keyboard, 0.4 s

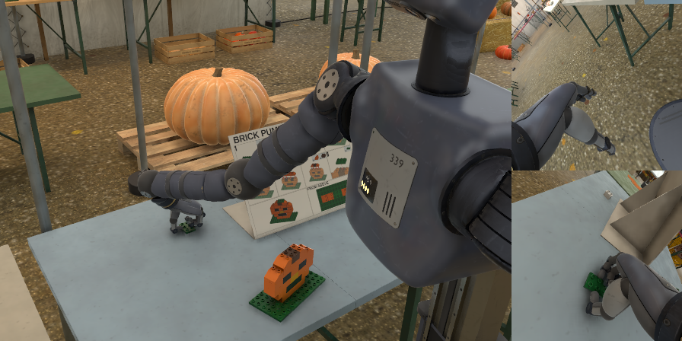R -185 881 1248, 0 100 0, 84 0 55, 16, tips 17 24 106, 17 67 107, 6 44 73, -10 40 65, -21 39 58. L 218 811 430, 5 100 4, 93 -6 37, 96, tips 15 12 123, 21 -106 124, 4 -106 125, -13 -107 122, -28 -104 102. Base. Camera 1676, 1 48 88, 100 -2 0

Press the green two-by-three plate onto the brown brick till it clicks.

R> r7 x15 thumb 2 6 -2 index 2 -5 -2 middle 0 0 -3 ring 0 0 -3 little 0 0 -3
